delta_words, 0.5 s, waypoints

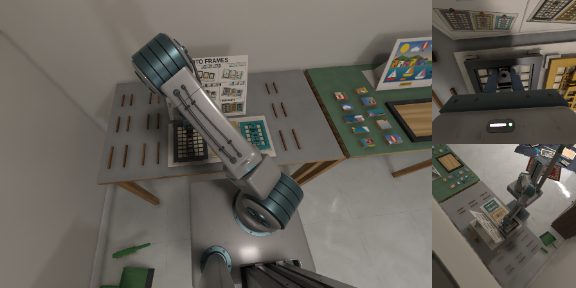R -139 762 508, 1 100 1, 99 -1 11, 27. Base. Head -6 62. Camera 798, 0 88 47, 100 0 0

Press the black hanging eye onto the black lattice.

R down 4 near 1 tipaway 0 open 16 B500500500 E498499
